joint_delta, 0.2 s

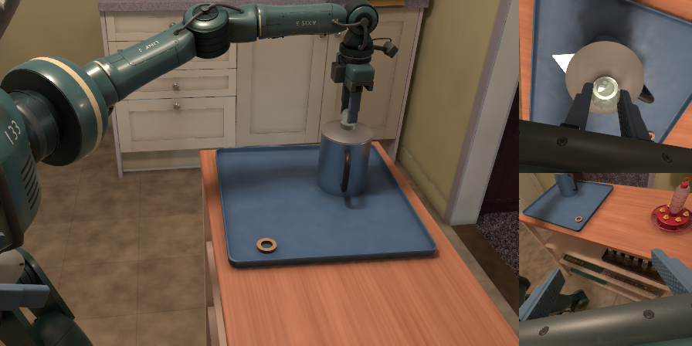R joints 54 58 -7 143 -73 79 11, 305 -128 312, 37 76 -53, 92 -39 7, 110. L joints -53 118 43 40 -68 93 7, 440 655 187, 2 -1 -100, 59 -81 2, 32. Torso joints 371. Camera 709 -419 705, -34 78 -53, 90 42 4

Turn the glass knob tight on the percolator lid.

R501498495500496500501500 L488497500502505488490468
